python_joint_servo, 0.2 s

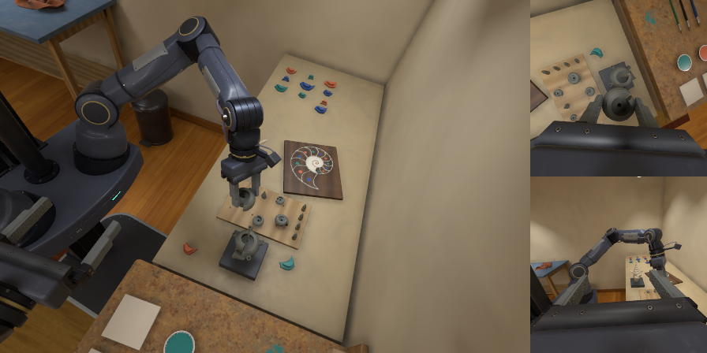R joints 45 22 45 94 49 90 74, 402 -122 440, -19 98 -7, 98 19 -2, 110. L joints 35 45 68 85 124 -70 17, 564 166 254, 25 -25 -94, -37 -92 14, 56. Torso joints 583. Base. Camera 712 -205 875, -17 58 -79, 88 45 14
right.servo_j([0.784, 0.380, 0.785, 1.647, 0.851, 1.567, 1.288])
right.gripper.move(0.110)
left.servo_j([0.605, 0.790, 1.189, 1.482, 2.166, -1.219, 0.293])
left.gripper.move(0.056)
torso.move(0.583)
base.move(0.000, 0.000, 0.000)

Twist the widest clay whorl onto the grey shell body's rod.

right.servo_j([0.783, 0.381, 0.785, 1.646, 0.850, 1.567, 1.288])
left.servo_j([0.559, 0.813, 1.168, 1.445, 2.153, -1.226, 0.301])
left.gripper.move(0.052)
